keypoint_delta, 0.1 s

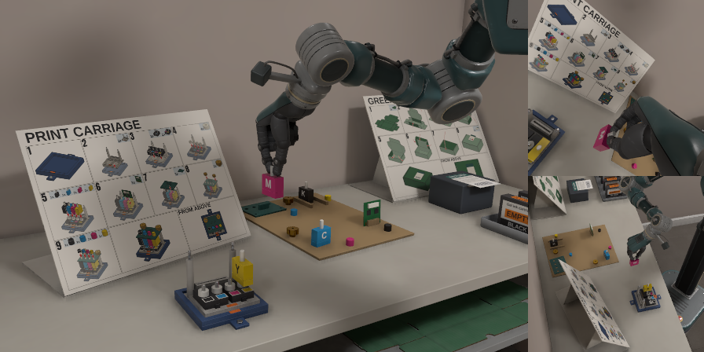R 20 232 916, 0 100 1, -55 -1 84, 0, tips 15 38 124, 17 56 125, 6 44 67, -10 38 59, -21 39 54. Base. Camera 445, 0 26 97, 100 -1 0

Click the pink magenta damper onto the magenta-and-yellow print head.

R470501454500501500501501500t501506498i501493498m500500500r500500500l501500501 B500500500
